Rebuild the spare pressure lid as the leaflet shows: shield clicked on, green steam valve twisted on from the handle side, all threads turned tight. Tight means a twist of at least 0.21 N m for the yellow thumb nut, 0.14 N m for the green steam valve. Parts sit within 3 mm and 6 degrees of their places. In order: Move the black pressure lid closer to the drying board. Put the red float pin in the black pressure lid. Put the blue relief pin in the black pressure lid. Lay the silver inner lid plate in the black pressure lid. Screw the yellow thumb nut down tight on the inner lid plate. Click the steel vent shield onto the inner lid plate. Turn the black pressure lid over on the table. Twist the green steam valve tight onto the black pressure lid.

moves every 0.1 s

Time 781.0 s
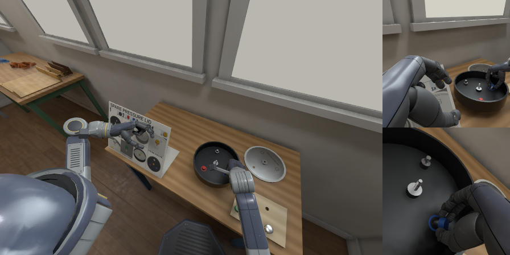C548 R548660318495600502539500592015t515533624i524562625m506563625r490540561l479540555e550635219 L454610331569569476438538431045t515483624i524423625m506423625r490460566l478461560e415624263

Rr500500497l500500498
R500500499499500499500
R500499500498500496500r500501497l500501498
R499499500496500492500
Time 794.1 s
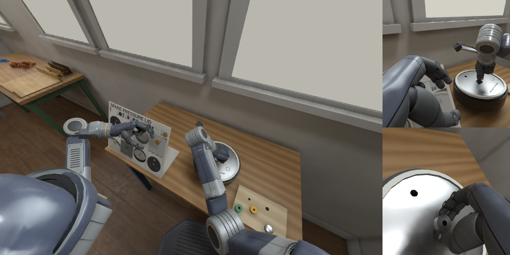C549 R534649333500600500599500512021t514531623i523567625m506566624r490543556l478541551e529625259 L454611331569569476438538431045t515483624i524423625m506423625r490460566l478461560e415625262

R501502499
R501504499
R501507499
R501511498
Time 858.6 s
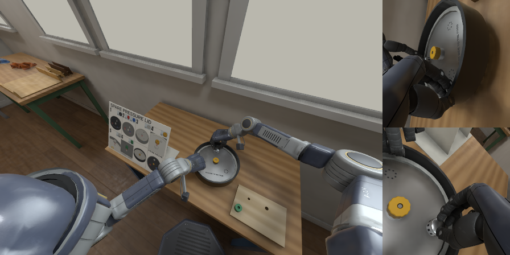C548 R537653353499600500405499530007t514534625i523556625m506556625r490540566l479539559e605581287 L506654324488590541405501469000t515459624i524447625m506448625r490457556l478458551e424630260

R500515499500499499500 L499507501
R500517499t501503500i501501501
R500518499t501504500 L499508501
R501519498t501505499i501502501
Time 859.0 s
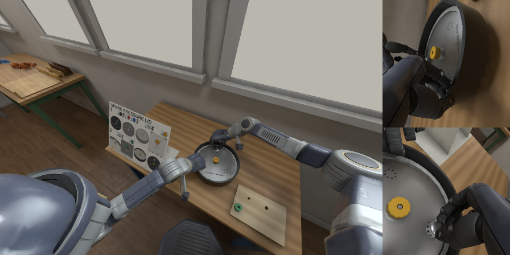C548 R537654354500600501405499530009t514531626i523553624m506556625r490540566l479539559e605582288 L506655325488590541405501469000t514459624i524447625m506448625r490457556l478458551e424630261

R502515498t501508498 L499507501
R502510498t502509498i501505502 L499505501
R502503498t502510498i501505502 L499503501
R502497499t502511497i501505502 L499501501
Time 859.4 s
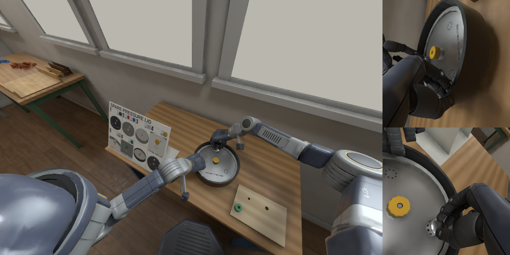C548 R537653352500600500404500529007t515535625i524556626m506556625r490540566l479539559e605582287 L506654324487591540405500469000t515459624i524447625m506448625r490457556l478458551e424630260

R500494499t501510497i501504501 L499500501
hold
Rt499499500i499499499
R500498498t499495501i499498499
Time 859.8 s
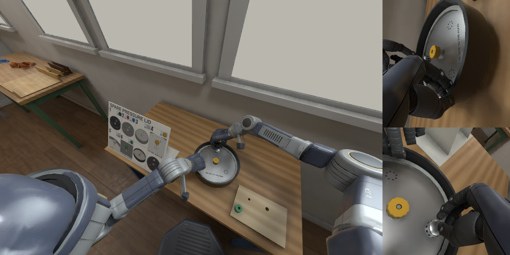C549 R537652351500600500404500529000t516543623i524559626m506556625r490540566l479539559e606581286 L506654324487591540405500469000t515459624i524447625m506448625r490457556l478458551e424630259

hold
Rt500496501i500499500
Rt500498501i500499500
R501500499 L501499499
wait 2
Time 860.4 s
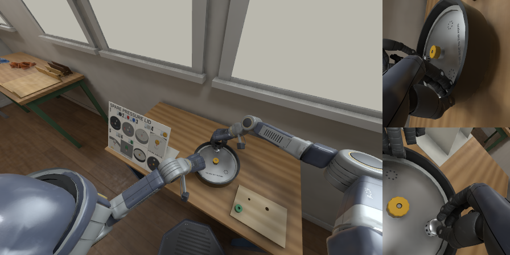C549 R538651352501600500404501529005t515537624i524557625m506556625r490540566l479539559e606581286 L506655324487591540405500469000t515459624i524447625m506448625r490457556l478458551e424630259

hold
R499500497t500492500i500509500m500509501
R499501496t500485500i500515500m500516501e501498500
Ri500514500e500498501 L501499498
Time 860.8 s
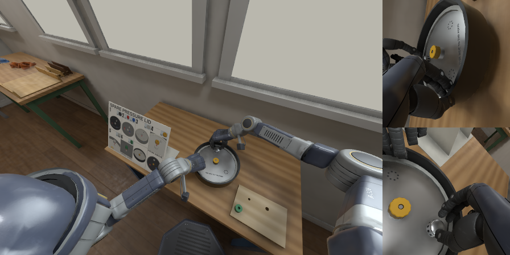C549 R537652351500600500404500529018t515531625i524564625m506564626r490540566l479539559e606580286 L506654324487591540405500469000t515459624i524447625m506448625r490457556l478458551e424630259

R500501498
Rt500496500
R500502498
R500506499
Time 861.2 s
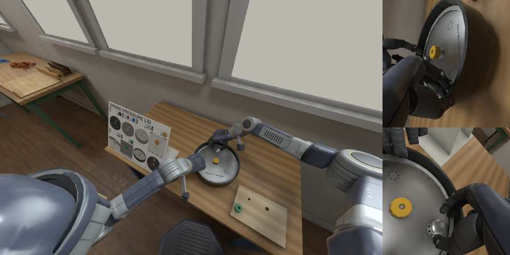C549 R537653351500600500404500529036t515522625i524572625m506572626r490540566l479539559e606580286 L506654324487591540405500469000t515459624i524447625m506448625r490457556l478458551e424630259

R500510499
R500509499
R500507499
R500504499
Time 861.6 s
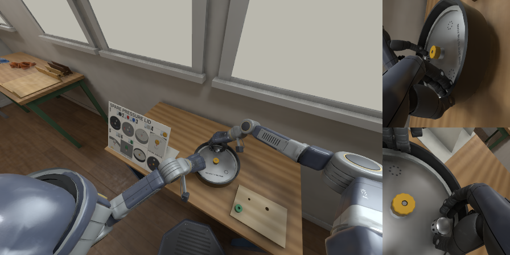C549 R537656351500600500404500529036t515521625i524572625m506572626r490540566l479539559e605583285 L506654324487591540405500469000t515459624i524447625m506448625r490457556l478458551e424630259

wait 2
Lt507456471
Rt500506500i500496500m500495500 Lt507458474i494520489m498522486
Ri500495500m500494500 Lt506462478i495518491m498520488
Rt500506500i500495500m500494500 Lt505464480i495516492m498518489
